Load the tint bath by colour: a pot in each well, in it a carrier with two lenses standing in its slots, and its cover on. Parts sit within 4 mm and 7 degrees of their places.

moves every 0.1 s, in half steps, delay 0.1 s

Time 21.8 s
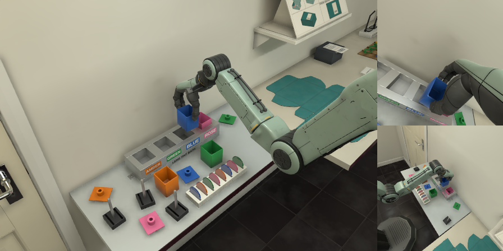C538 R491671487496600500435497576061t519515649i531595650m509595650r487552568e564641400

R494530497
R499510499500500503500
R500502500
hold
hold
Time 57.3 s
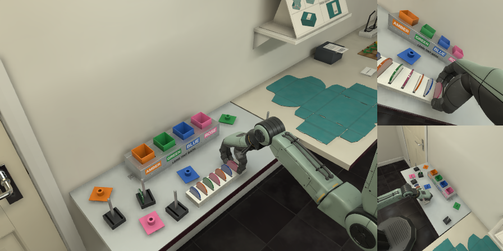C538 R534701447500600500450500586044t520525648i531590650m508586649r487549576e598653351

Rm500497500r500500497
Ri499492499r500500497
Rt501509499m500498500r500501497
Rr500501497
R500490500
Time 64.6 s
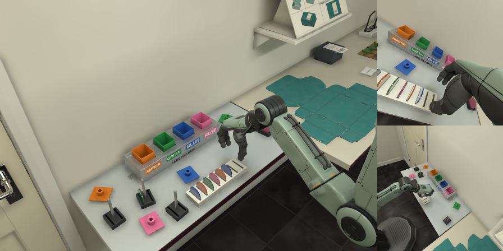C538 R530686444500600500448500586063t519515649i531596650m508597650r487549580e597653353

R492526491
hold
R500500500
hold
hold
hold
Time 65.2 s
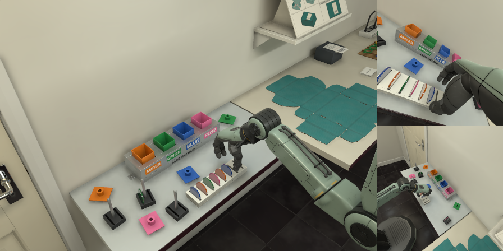C538 R528690442500600500449500586063t519515649i531596650m508597650r487549580e598653352

hold
R500512500
R500524500
R500532500
R500536500
R500534500
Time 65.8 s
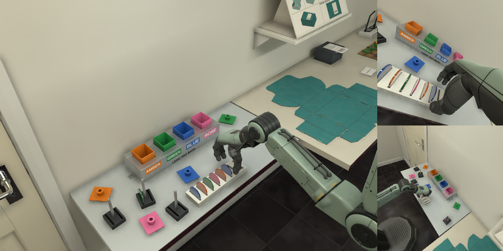C538 R528696442500600500448500586063t519515649i531596650m508597650r487549580e599653351

R500526500500498500500
R500514500
hold
hold
Rt500502499i500498500m500498500
Rt500505499i500495500m500495500
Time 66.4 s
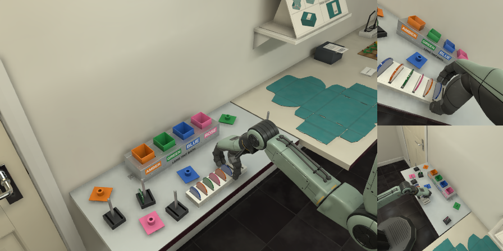C538 R528700442500600500448500585062t519516649i531596650m508596650r487549580e599653351

Rt500508500i500492500m500492500
Rt500510500i500490500m500490500
Rt500509500i500495500m500495500
Rt500499500i499500500m500499500
Rt501502500i499498500r500500499
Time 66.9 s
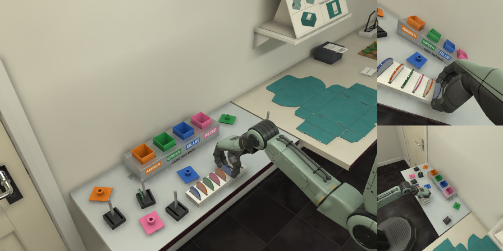C538 R528700442500600500448500585046t519523649i531589650m508586650r487549580e599653351

Rt501506499i499495499m500498499r500500497
Rt501509499i500494499m500496499r500500496
Rr500500496
Rt501510498i499492499m500496499r500500497
Rr500500497
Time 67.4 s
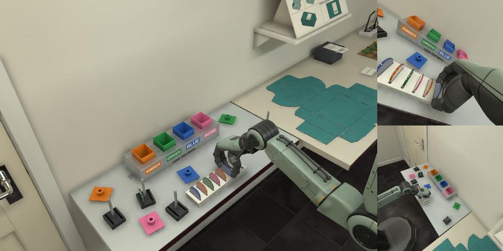C538 R528700442500600500448500585042t519525649i531589650m508582649r487549575e599653351

Ri499491499m500498500r500501497
R500498500r500501497
R500480500r500501497
R500456500
R499424501r500501497
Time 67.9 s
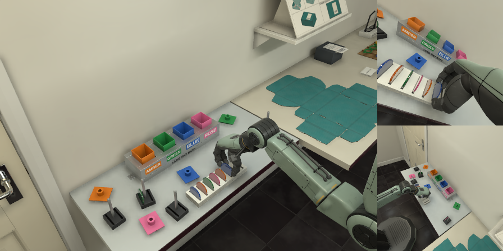C538 R528696442500600500448500585041t519525648i531589650m508581649r487550570e599653351

R497400500
R490390493
R481390483
R460404464
R439420448500498500500
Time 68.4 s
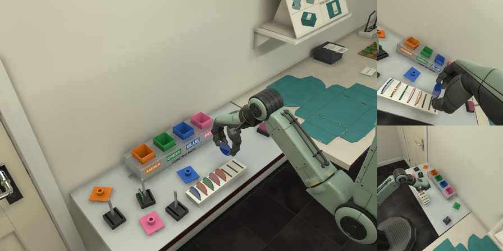C538 R523668438500600500448500585041t518525648i531589650m508580649r487551568e593653359

R424440435
R415458429500496500500
R411470424t503509499r500501500
R411480424
R410492423499496501500
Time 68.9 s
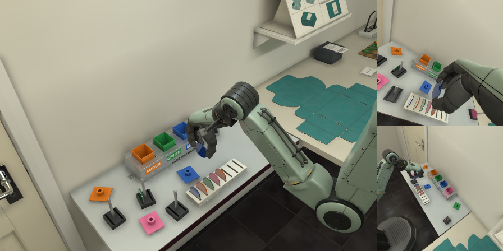C538 R500657419500600502446499584041t519525648i531589650m508580649r487552568e581652365

R413506423
R425536433499496501500
R439570448
R465596469
R488612490
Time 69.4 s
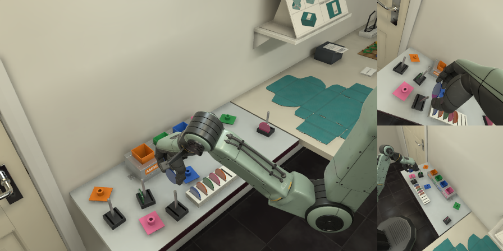C538 R482670403500600502444499583041t520525648i531589650m508580649r487552568e577652363

R500616500
R503608500
R503586500
R503560500
R503530503
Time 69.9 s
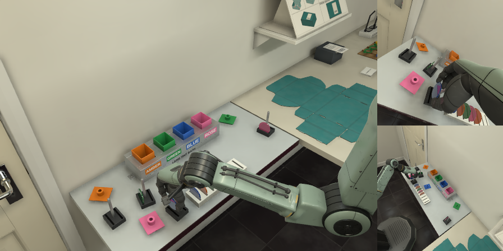C538 R482695402500600501444499583041t520525648i531589650m508580649r487552568e585653361

hold
hold
hold
hold
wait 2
R501504499503500500500
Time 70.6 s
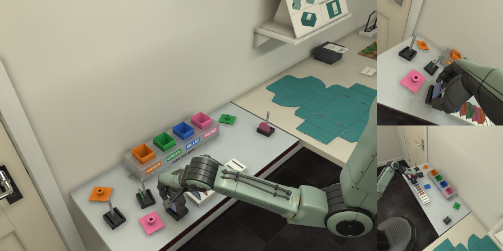C538 R482696403499600501444499583041t520525648i531589650m508580649r487552568e586653361

R501508499504502502500
R500510500
R500512500
R501512501496500504500
R503510503491500508500
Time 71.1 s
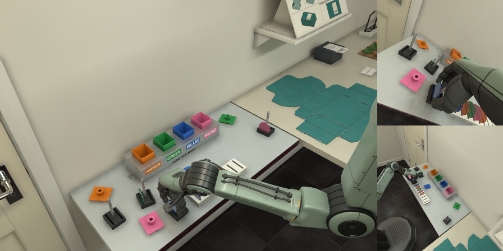C538 R482699403498600502445497583041t520525648i531589650m508580649r487552568e588653361

R504510504490500510500
R504510504490500510500
hold
R501500501498500504500
hold
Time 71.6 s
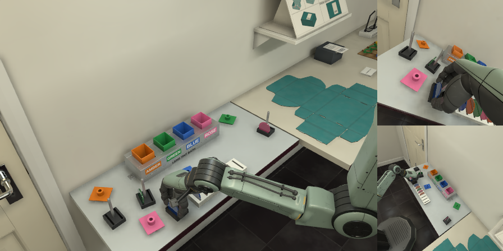C538 R482701403491599495445499583041t520525648i531589650m508580649r487552568e591653360

R500500500500500500500
Rt501506500i499493499
R500502500499500501500t500502500i500497500
R501502501497500503500t500500499i500501500
R503502503497500503500t500500499m500501500
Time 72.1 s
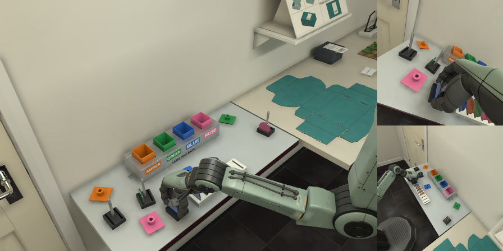C538 R482701403490599494445499583042t519524649i531590651m508580649r487552568e591653360

R501502501496500504500t500499500i500501500m500502500
Ri500501500m500502500
Rt500497500i500503500m500504500
Rt500494500i500506499m500509500r500499503
Rt500492500i499506499m500513501r500499506
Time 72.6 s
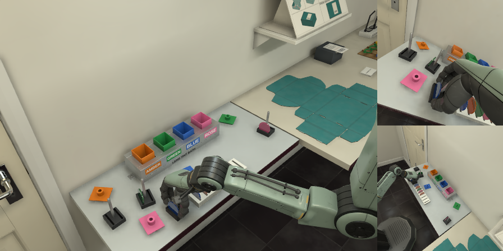C538 R483701403488599492445500583048t519521648i531593651m508584649r487552568e592653360

R500498500t500495500i499503500r500499506
R500480500503500497500r500499506
R499456499506500494500m500502500r500498505
R500428500506500494500r500498505
R506408506r500499503
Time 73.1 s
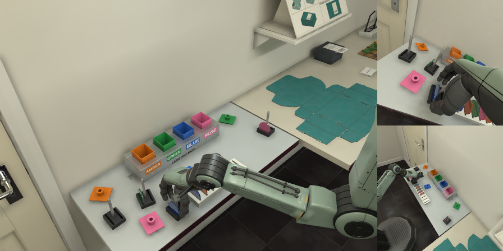C538 R483695403490599495445499583063t519515648i530597650m508596650r487549578e590653361

R532418528500500497500
R560442551500502494500
R578478567502504493500
R585508571504502493500
R586522573504502493500
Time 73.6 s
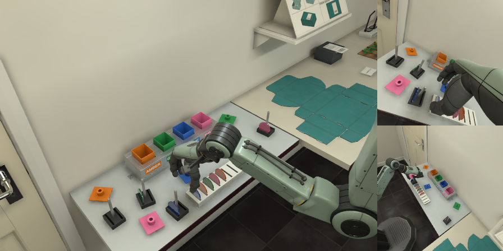C538 R496680415494600496446500584063t519515648i530597650m508597650r487548580e594653359

R585526574504504493500
R583528573504504493500
R578528567504504493500
R558528549
R536528532
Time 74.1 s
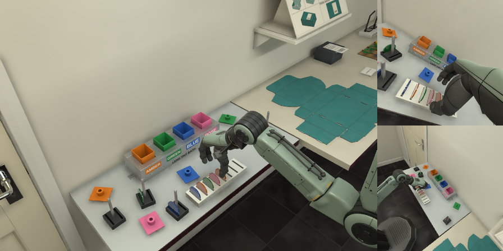C538 R519687434499600499448500585063t519515648i530597650m508597650r487548580e599653354

R518518516
hold
R500500500501500499500
hold
hold
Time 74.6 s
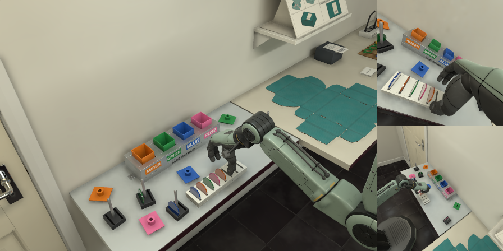C538 R522690437500600500448500585063t519515648i530597650m508597650r487548580e599653353

hold
hold
R500512500
R500526500
R500534500
R500536500500498500500
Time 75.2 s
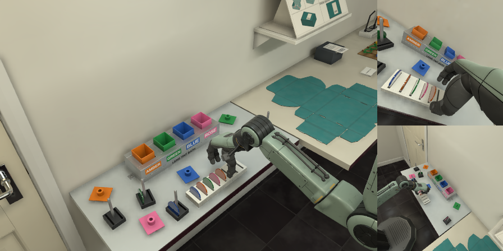C538 R522695437500600500448500585063t519515648i530597650m508597650r487548580e600653352

R500534500
R500528500
R499516501
hold
R500500500
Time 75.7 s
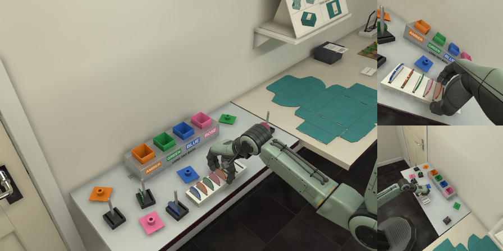C538 R522701437500600500447500585063t519515648i530597650m508597650r487548580e600653352

hold
Rt500502500i500498499m500499500
Rt500506500i500495499m500495500
Rt500509500i500492500m500492500
Rt500511500i500490500m500490500
Rt500501500i500500501m500499500
Rt501503500i500499500m500500499r500500498
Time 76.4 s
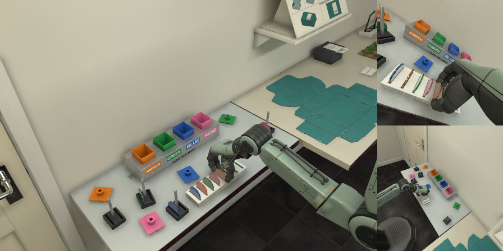C538 R522701437500600500447500585047t519523649i531590650m508587650r487548580e600653352

Rt501507499i500497499m500499499r500500496
Rt501508499
Rt501509499i499494499m500496500r500500496
Ri499493499r500500497
Ri499492499m500497500r500500497
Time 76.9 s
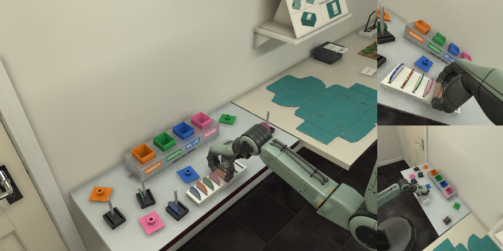C538 R522701437500600500447500585043t519526648i531591650m508585649r487548574e600653352

Ri499491499r500501497
Rt501508499m500498500r500501497
R500496500t501509499r500501497
R500478500
R500456500r500501498
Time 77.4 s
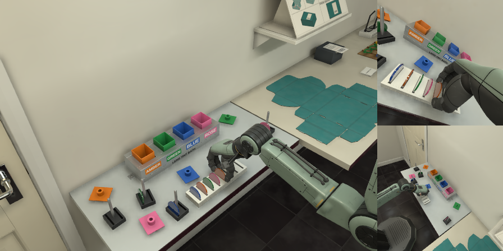C538 R522699437500600500447500585041t519526649i531590650m508582649r487550569e600653352

R497424500
R490400496
R466398485r500501499
R440412472
R416438461
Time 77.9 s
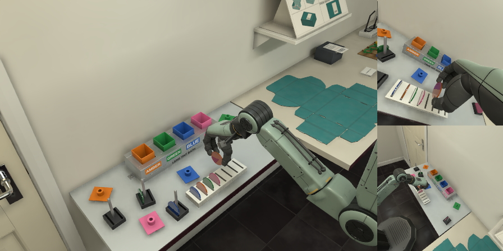C538 R515675434500600500447499585041t519526649i531590650m508582649r487551568e594653359

R399462455501500499500
R391474452
R391478449
R392480451
R392480451
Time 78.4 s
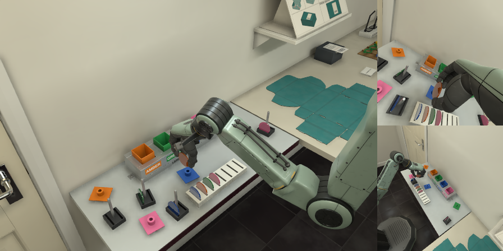C538 R486667421501600502448499585041t519526649i531590650m508582649r487551567e575651367

R392480451
R392480451
R392478451
R395478451500498503500
R395480451
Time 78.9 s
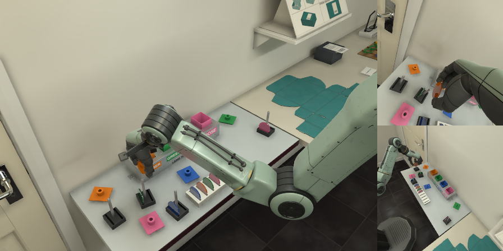C538 R456661407501600502447499585041t519526649i531590650m508582649r487551567e550644368

R395486451
R402514455
R417548463501500501500
R450584479
R480608494
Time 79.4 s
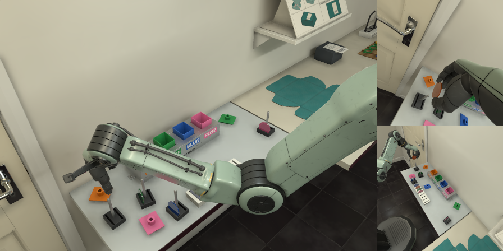C538 R432670396501600502447499585041t519526649i531590650m508582649r487551567e534635365

R500618500
R506612503
R506590503
R503562503
R501532501
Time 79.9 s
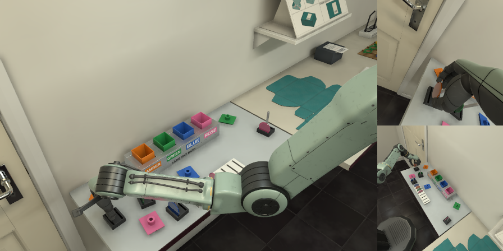C538 R432695396501600502447499585041t519526649i531590650m508582649r487551567e537637364

hold
hold
hold
hold
hold
hold
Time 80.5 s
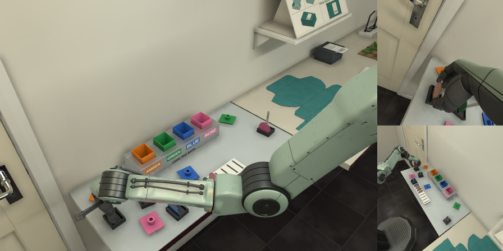C538 R432697396500600502447498585041t519526649i531590650m508582649r487551567e537637364

R503498500500502503500
R504498499500502506500
R503502497
R500506500
hold
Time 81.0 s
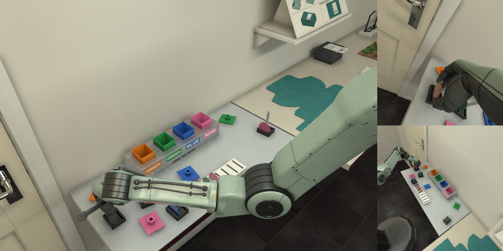C538 R432697396498600502448497585041t519526649i531590650m508582649r487551567e539638364

R500502500
R500504500t503509498
R500508500
R501510501496500504500
R506512503491500508500
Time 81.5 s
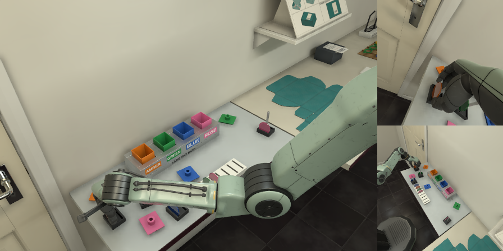C538 R432699396496600501448497585041t520526648i531590650m508582649r487551567e539638365

R506512506491500511500
R504510504491500511500
R503506503
R503502500497500503500
hold
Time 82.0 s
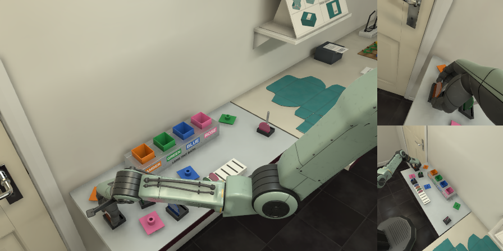C538 R433701397489599495448499585041t520526648i531590650m508582649r487551567e544641366

R499500499
Rt501507499i499493499
R500502500t500502500i500498500
R501502501497500503500t500499500i500501500
R503502503496502504500m500501500
